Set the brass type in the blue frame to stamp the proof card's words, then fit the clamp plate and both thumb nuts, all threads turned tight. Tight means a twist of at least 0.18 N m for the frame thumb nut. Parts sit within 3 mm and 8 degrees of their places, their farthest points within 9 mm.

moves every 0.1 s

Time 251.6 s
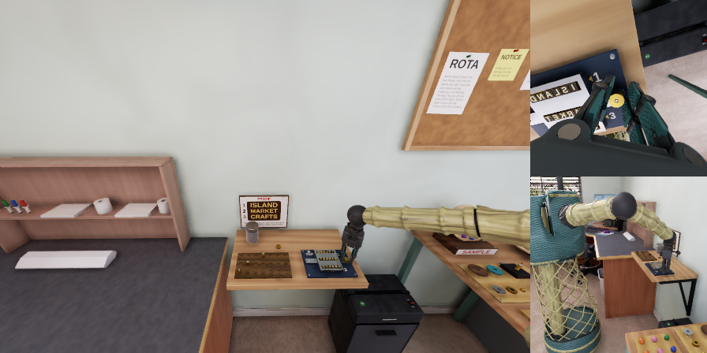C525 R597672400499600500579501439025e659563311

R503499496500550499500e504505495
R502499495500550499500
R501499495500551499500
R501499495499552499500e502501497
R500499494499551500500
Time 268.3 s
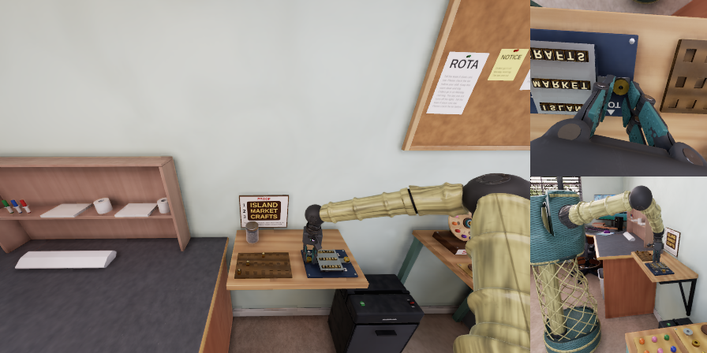C525 R551671400499600500403499523024e636555337

R498499500500495499510
R498499500500487499507
R496500500500471499500e497501503
R495500499500455499500e498503503
R495500498500448500500e497502503
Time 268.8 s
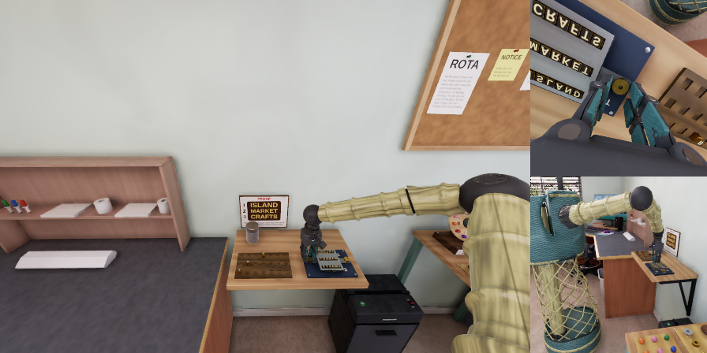C525 R549671400500600500404500471031e635556338

R495500497500447500500e498502502
R495499496500448500500e500504501
R496499496499447500500e500504501
R497500495499447500500e501503500
R498500494500448501500e503503498
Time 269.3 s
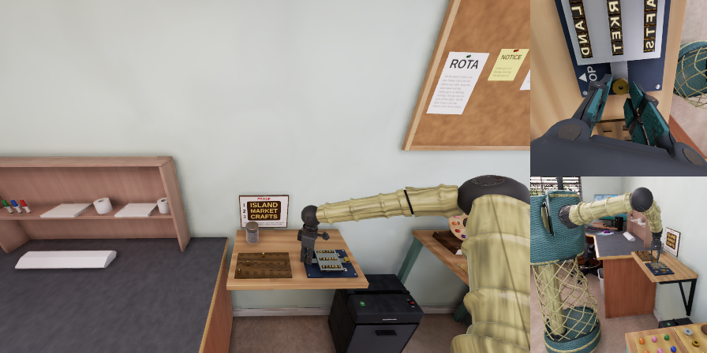C525 R547671398500600500472500404031e635557339

R498499494500448501500e504502497
R500499495500448500500e503503498
R501500495500450500500e503504498
R502500495500450501500e505503496
R503499495500450501500e506503495
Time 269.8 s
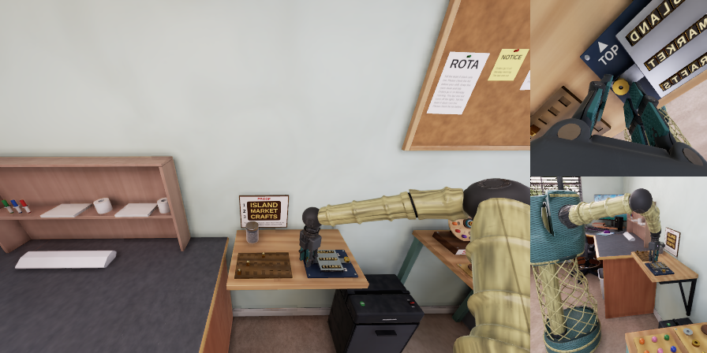C525 R548671395500600500564500423031e638559337

R503499496500449500500e505503496
R503499497500450500500e504503497
R504500498500449500500
R505500499500449500500e505503496
R505500500499453500500e504504497
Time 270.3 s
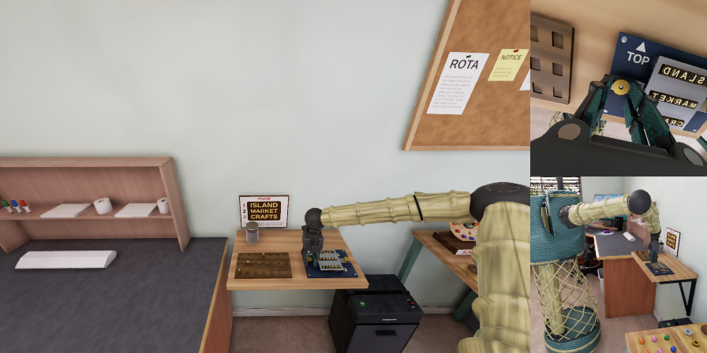C525 R550671395500600500600500507031e640560335

R503500500499471500500
R500499500500490500500
hold
hold
R499500499500505500469
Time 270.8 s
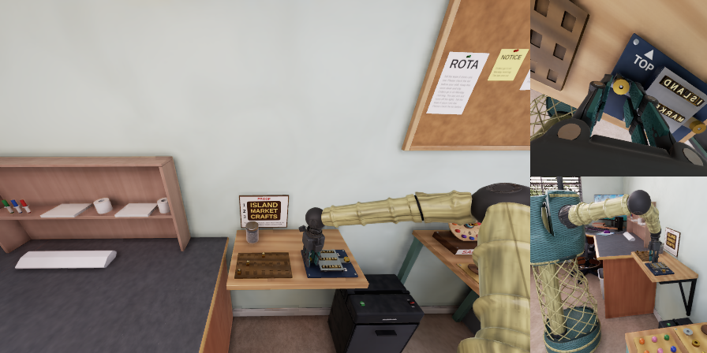C525 R551671395500600500597500523031e641560334

R499500499500513500500
R497500500500528500500e498501502
R495499500500542500500
R495499501500549500500e496497503
R495499502500551499500e495497504
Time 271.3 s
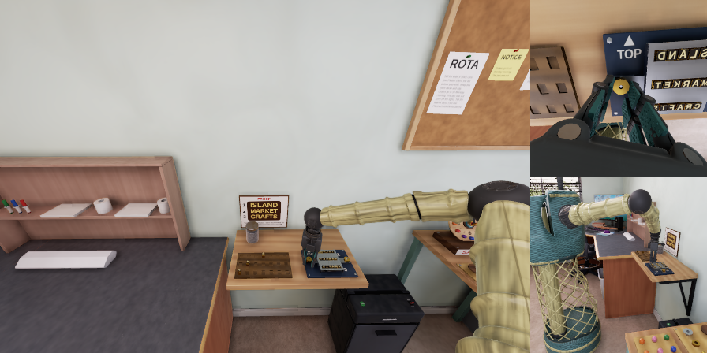C525 R549671395500600500590500457024e639560335

R495499503500551499500e494498505
R496499504500551499500e494497505
R497499504500551499500e493495505
R498499504500550499500e494496504
R499499505500550498500e495498504
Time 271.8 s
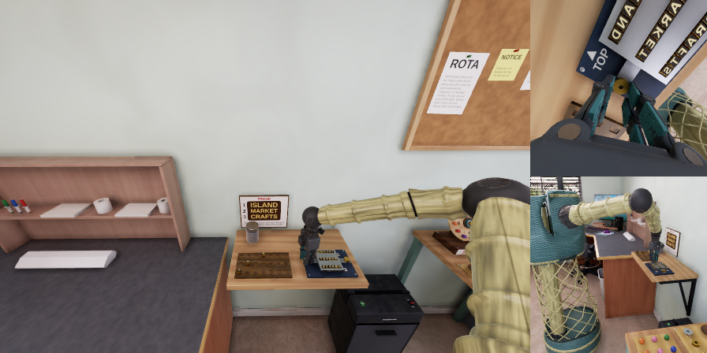C525 R547671397499600500516501401024e637558337

R500500505500551498500e495497504
R501499505500552499500e494496504
R502499504499552499500e497497502
R503499504499553499500e497497502
R504499503499553499500e498497501
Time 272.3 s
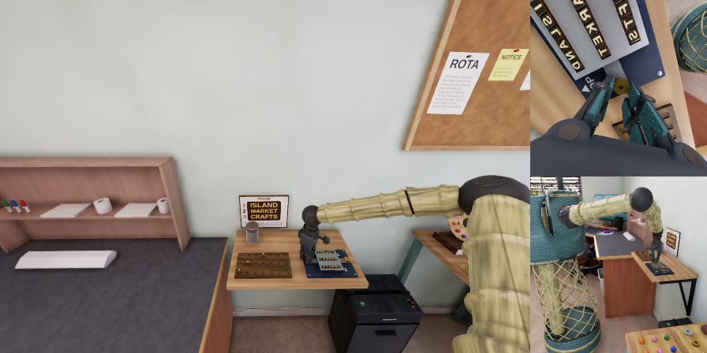C525 R548671400500600501426500432024e635557338

R504499502499553499500e499497500
R505499501500553499500e500497499
R505499500500552499500e500496499
R504499499500548499500e500496499
R503499499500531499500
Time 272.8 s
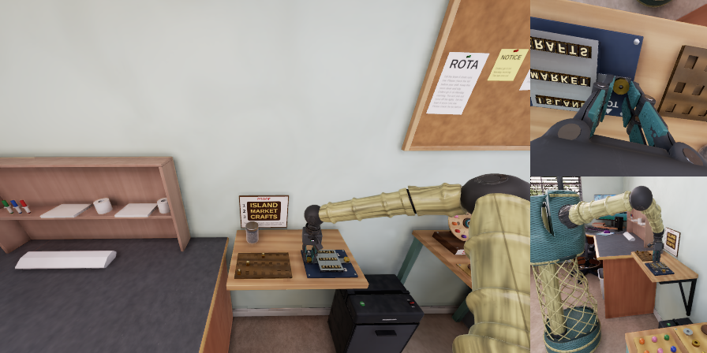C525 R550671401500600500402499519024e636556338

hold
hold
R499499499
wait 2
R499499499500495500510
R498499499500488500506
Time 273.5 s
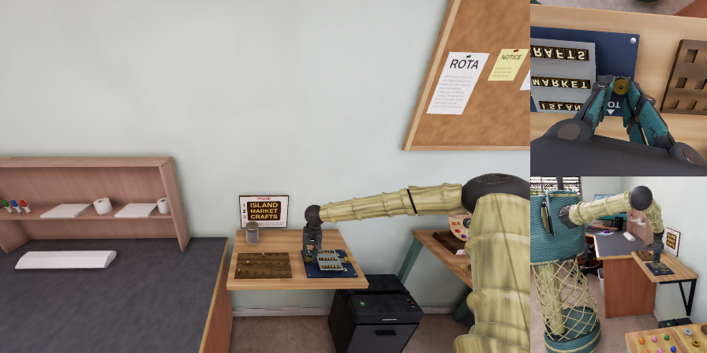C525 R551671400499600501402499520029e636556337

R496499500500472499500e497501503
R495500500499456499500e498503503
R494500499499448500500e499503502
R495500497500447500500e498502502
R495500496500447500500e500502501
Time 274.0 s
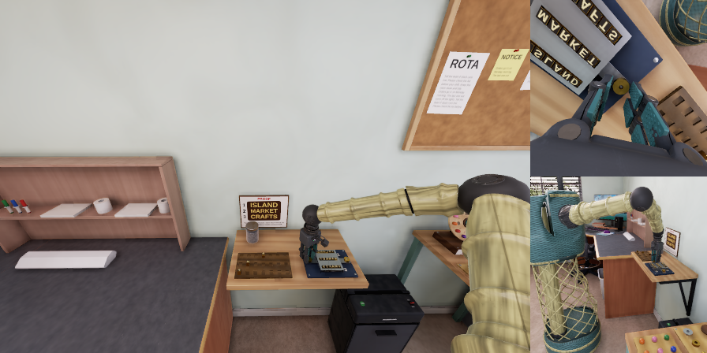C525 R548671400500600500417500444030e635557339

R495499496500448501500e501503500
R496500495500447501500e502503499
R498500494500447500500e503503498
R499499494500447500500e503503498
R500499495500448500500e504502497
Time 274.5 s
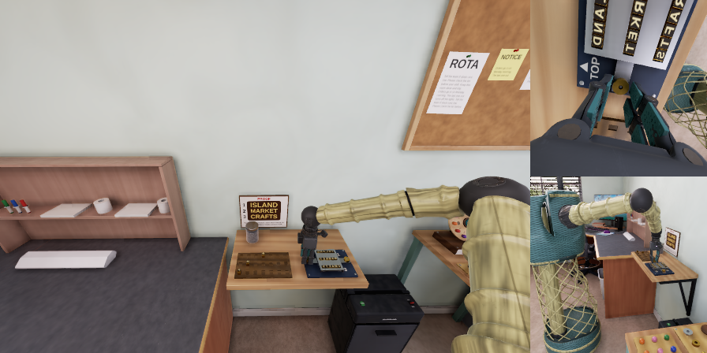C525 R547671397500600500501500400030e636558338

R501499495500449500500e504502497
R502500495499450500500e506503496
R503500495499450501500e505503496
R503500496500450501500e506502495
R503499497500450500500e505502496
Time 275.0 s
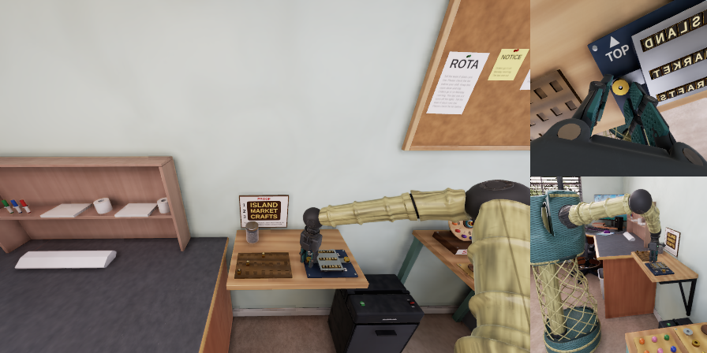C525 R548671395500600500583500444030e639560336

R504499498500449500500
R505500499500449500500e505503496
R505499500500453500500e505504496
R503500500500471500500
R500500500500491500500
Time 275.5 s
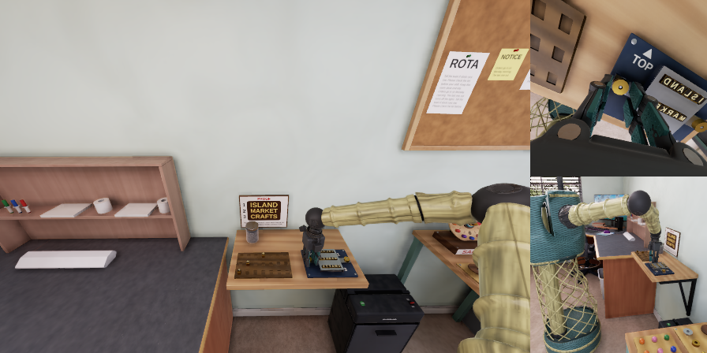C525 R551671395500600500597500523030e641561334

hold
R499499499500500500500
R500499499500501500470
R500499499500505500500
R498500499500512500500
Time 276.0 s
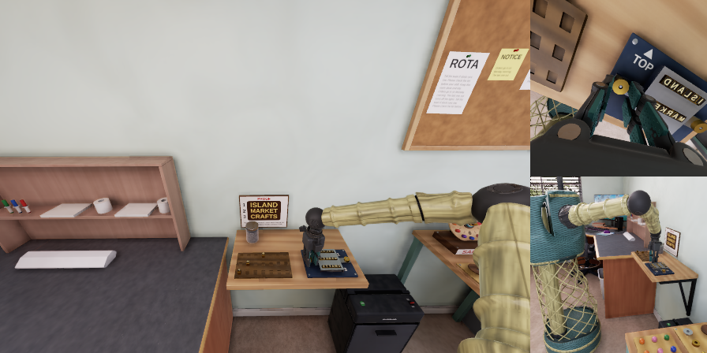C525 R551671394500600500598500521024e641561334

R497500500500527500500
R495500500500542500500e497499503
R494500501500549499500e495499505
R495500502500550500500e495497504
R495500503500551500500e495497504
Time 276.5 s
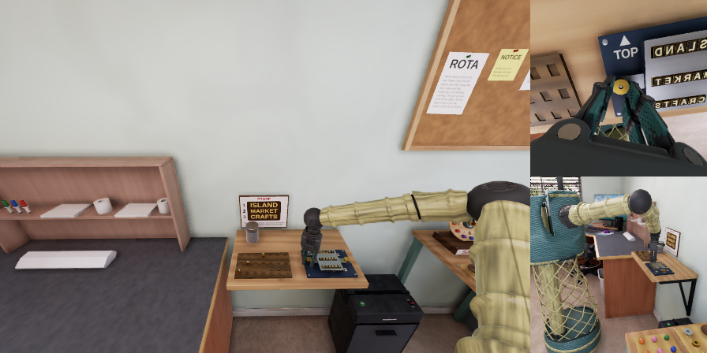C525 R548671395500600500586500449023e639560336

R496500504500551499500e494498505
R497500504500551499500e494498505
R498500505500550499500e495497504
R499500505500550499500e496497503
R500500505500551500500e495497503
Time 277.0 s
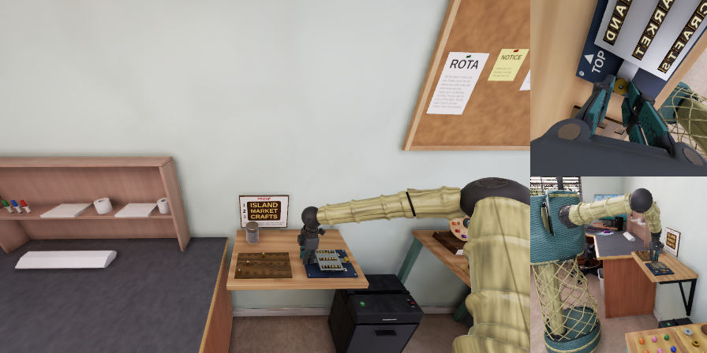C525 R547671397500600500507500400023e636558338

R501500505500552500500e497497502
R502500505500552499500e497497502
R503500504500553499500e498498501
R503500503500553499500e499498500
R504500502500553499500
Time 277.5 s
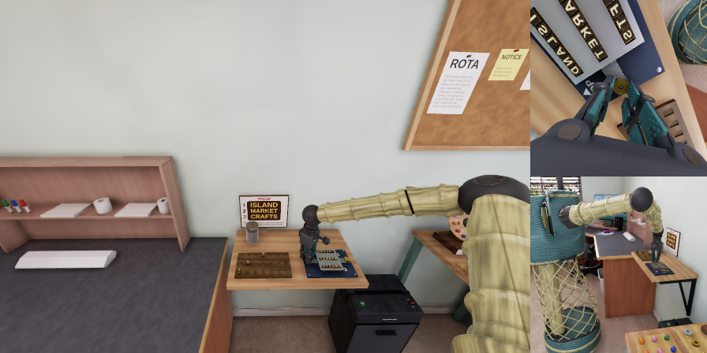C525 R548671400499600500420499440023e635557338

R505500501500552499500e500496499
R505500500500553499500e502498498
R505500499500549499500e500497499
R503500499500530499500e499497500
R500500499500511499500
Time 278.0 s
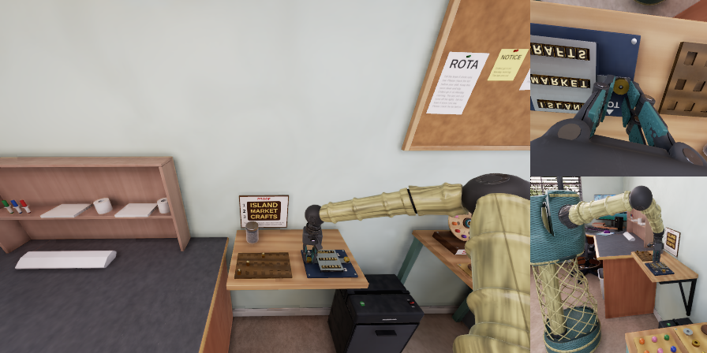C525 R551671401499600500402499521023e636556337

hold
hold
R499500499499495499510
R498500500499487499507
R497500500500471499500e499503502
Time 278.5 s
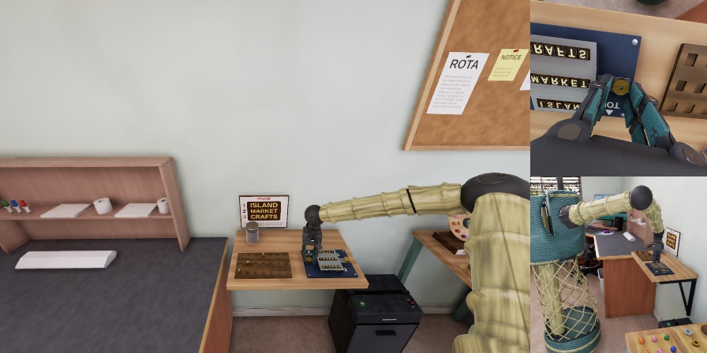C525 R550671400500600500401500514034e635555338

R495499499500456500500
R495499498500448500500e500504501
R494499498500448500500e500503501
R495500497500448501500e501503500
R495500496500447501500e501502500
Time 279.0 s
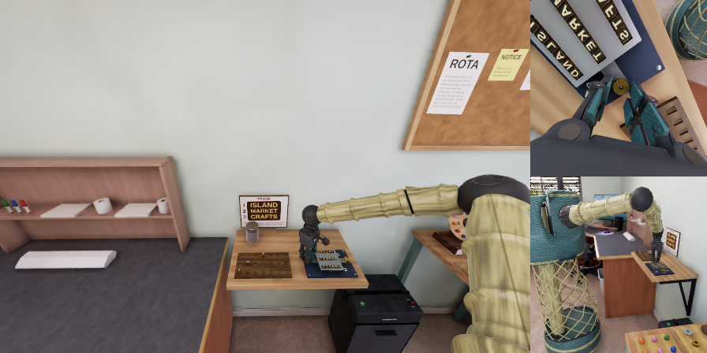C525 R548671400500600500429500429030e635557339

R497500494500447500500e502503499
R498499494500447500500e503503498
R499499495500448500500e503503498
R500499495500449500500e503502498
R501500495499449500500e503502498
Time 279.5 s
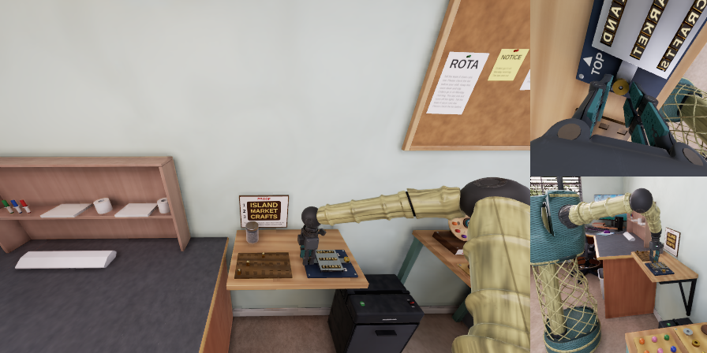C525 R547671397500600500520500402030e637559338

R501500495499449501500e504503497
R502499495500450501500e506503495
R503499496500449501500e506503495
R504499497500449500500e505503496
R504500498500450500500e504503497
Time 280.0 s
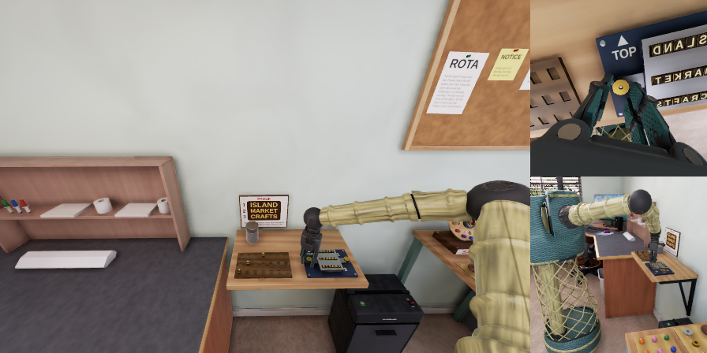C525 R549671395500600500592500461030e639560336

R505500499500450500500e505502496
R505500499500453500500e505502496
R503500499500471500500
R500500500500490500500
hold
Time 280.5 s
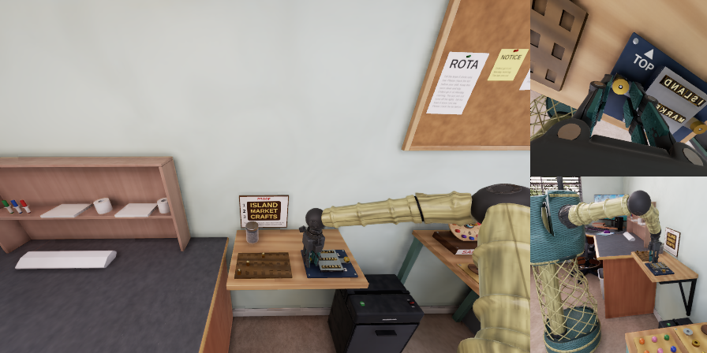C525 R551671395500600500597500524030e641561334

hold
R499499499500505500470
R498499499500512500500
R497499500500528500500
R495499500500543500500e496498503
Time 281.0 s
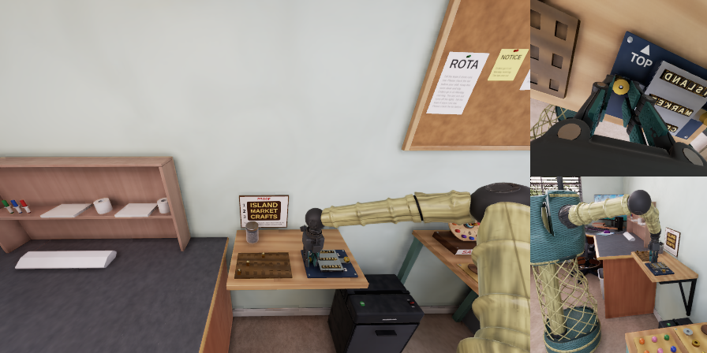C525 R550671394500600500600500502025e640560335

R494499501500549499500e496500504
R495499502500550499500e496500504
R495499503500550499500e494497505
R496499504500551499500e495496504
R497499505500551499500e493496505
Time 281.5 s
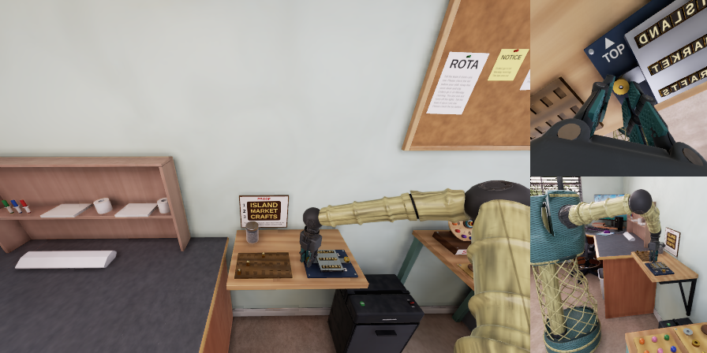C525 R548671396499600500561500420024e638560337

R498499505500551499500e493495505
R499499505500551499500e493497505
R500499505499551499500e494496504
R501499505499552499500e494497504
R502499505499552499500e497497502
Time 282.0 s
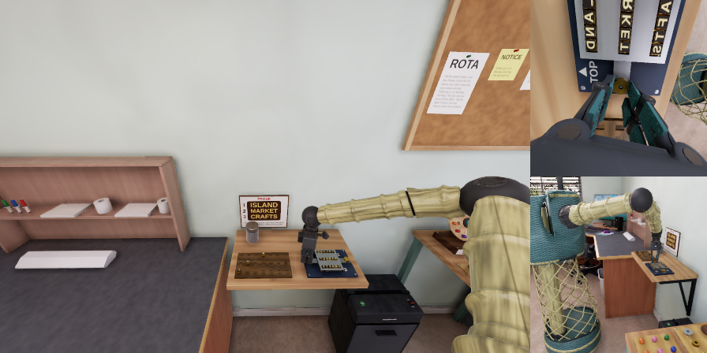C525 R547671398499600501468500405024e636558338

R503499504499553499500e497497502
R504499503499552499500e498497501
R505499503499553499500e499497500
R505499502499553499500e500497499
R505499500500553499500e500497499
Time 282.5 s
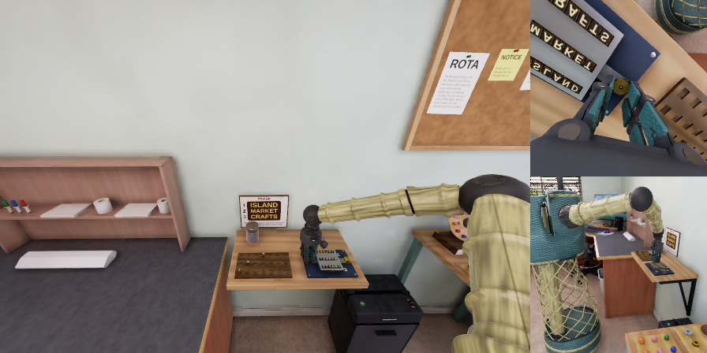C525 R549671401499600500403499476024e635556338

R505499499500549499500e501497498
R503499499500531499500
hold
hold
hold
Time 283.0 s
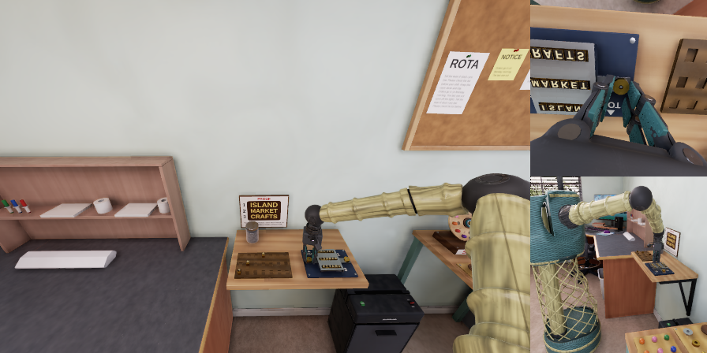C525 R551671400499600500403499523024e636556337

R499499499499495499510
R498499500499488499506
R496499500500471499500
R495500499500455500500e499503502
R495500498500449500500e501506501
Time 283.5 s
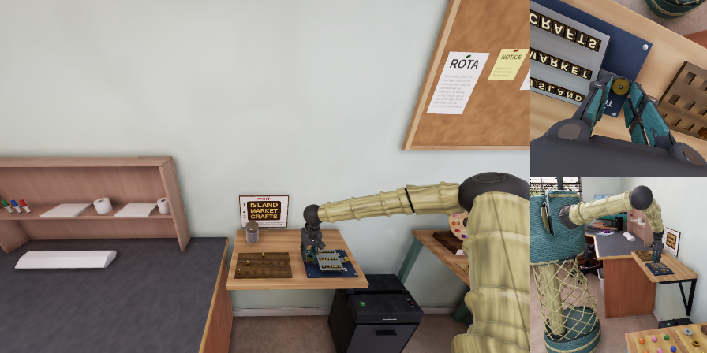C525 R549671400500600500402500481031e635556338

R495500497500448501500e500504501
R495499497500447501500e500503501
R495499496500447500500e501502500
R496500495500447500500e501503500
R498500494500447501500e503503498
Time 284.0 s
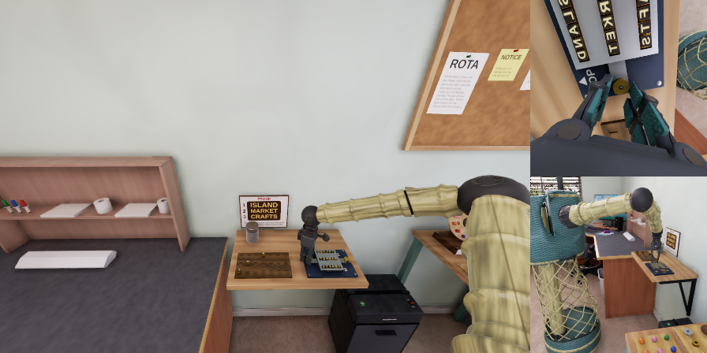C525 R547671399500600500463500407031e635558339

R499499494500448501500e504502497
R500499494500449500500e504502497
R501500495500449500500e504503497
R501500495500450500500e504502497
R502499495500449501500e505503496
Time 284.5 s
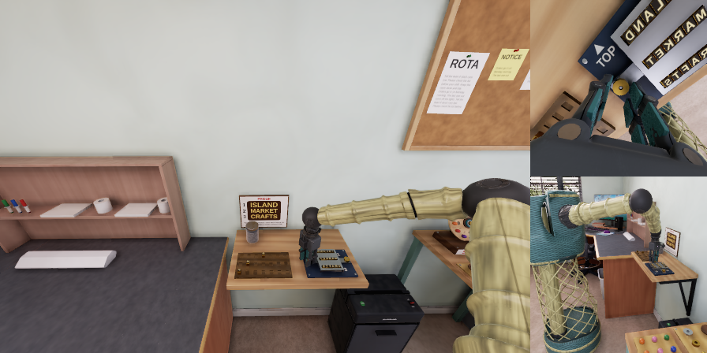C525 R548671396500600500556500417031e637559337

R503499496500450501500e505503496
R504500497500450500500e505503496
R505500498500450500500e505503496
R505499499500449500500e505503496
R505499499500453500500e505503496
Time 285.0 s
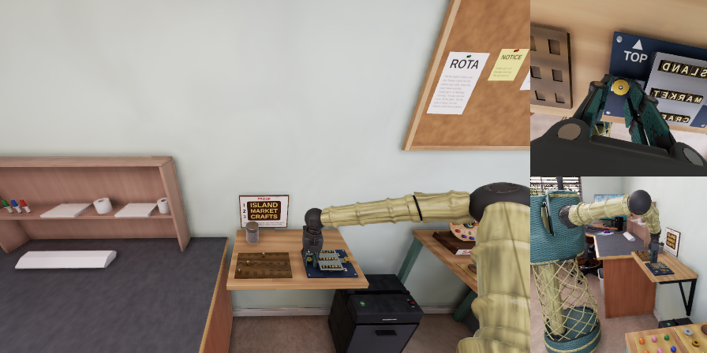C525 R550671394500600500600500498031e640561335

R503500499499471500500
R500500500499490500500
R499500500500498500500
hold
R500499500500501500469
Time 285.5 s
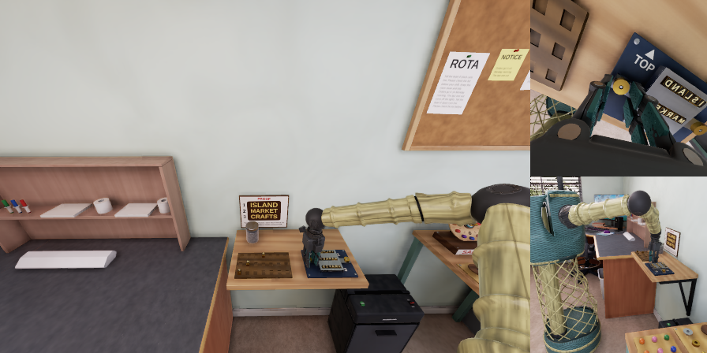C525 R551671394500600500597500524031e641561334

R499499500500505500500
R498499500500512500500
R497500500500528500500
R495500500501543499500e497500503
R495500501500550499500
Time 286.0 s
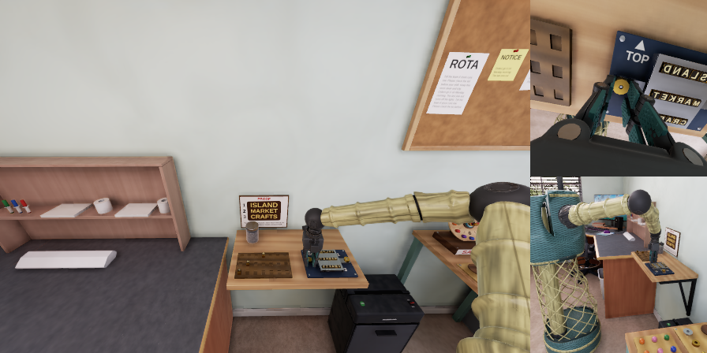C525 R550671395500600500599500484023e640561335

R495500502500550499500
R495500503500551499500e494496505
R496500504500551499500e496500504
R497500505500551499500e494498505
R498500505500550499500e493496505
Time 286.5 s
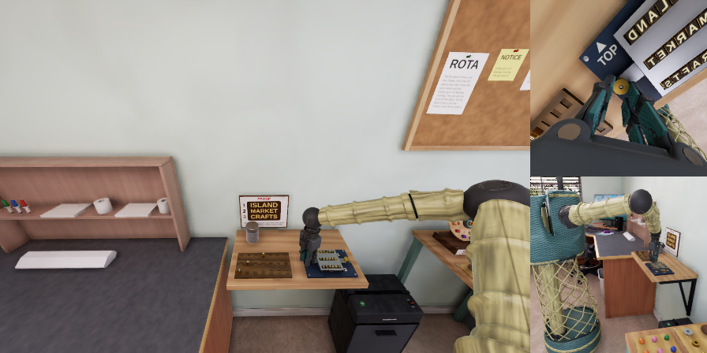C525 R547671396499600500544501410023e638560337

R499500505500550499500e494496504
R500500505500551499500e494496504
R501500505499552498500e495497504
R503500505499553499500e497497502
R503500504499553499500e497497502
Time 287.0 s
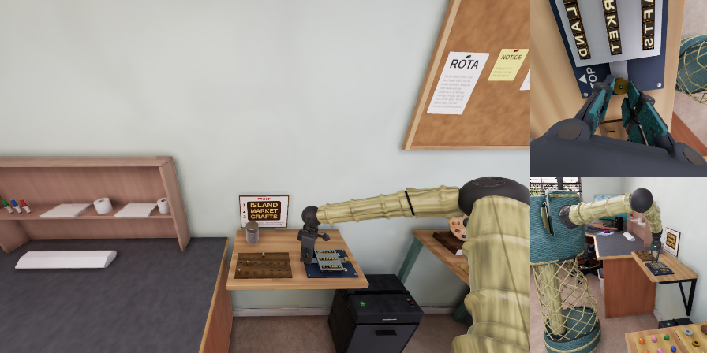C525 R547671399499600500449500414023e636558338

R504500503499552499500e498497501
R505500502500553499500e499497500
R505500501499553499500e500497499
R506500500499553499500e500497499
R505500499499549499500e500497499
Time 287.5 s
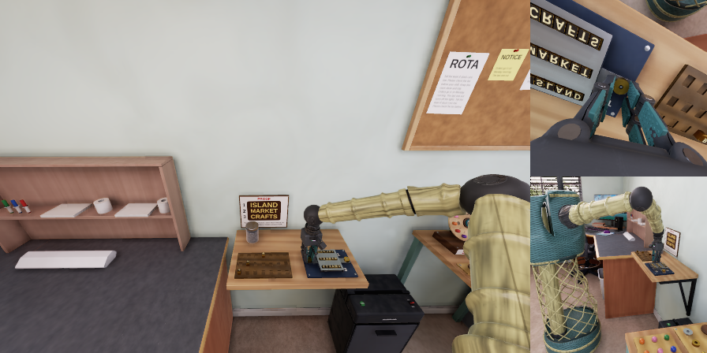C525 R550671401499600501400499496023e636556338

R503500499499530499500e501498499
R501500499499511499500
hold
hold
R499500499500494499510
